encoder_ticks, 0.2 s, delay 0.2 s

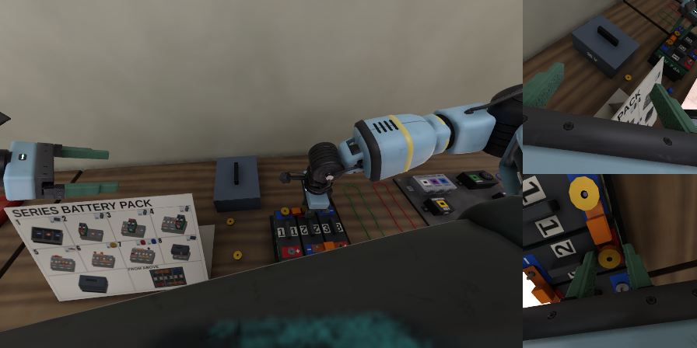R joints 114 48 -122 124 -99 66 -2, 364 -219 126, 1 0 -100, 98 -21 1, 34. L joints 47 68 -20 118 -74 64 -30, 446 259 334, 36 -74 -57, -90 -43 -1, 110. Torso joints 494. Base. Camera 120 -17 615, 64 -14 -75, -22 -98 0
3340,2593,657,3457,927,2797,2024,34,2587,2818,1824,3386,1208,2771,1711,110,494,0,0,2048

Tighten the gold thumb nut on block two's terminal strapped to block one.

3374,2581,622,3461,935,2775,1503,16,2590,2819,1826,3387,1209,2772,1713,110,493,0,0,2048
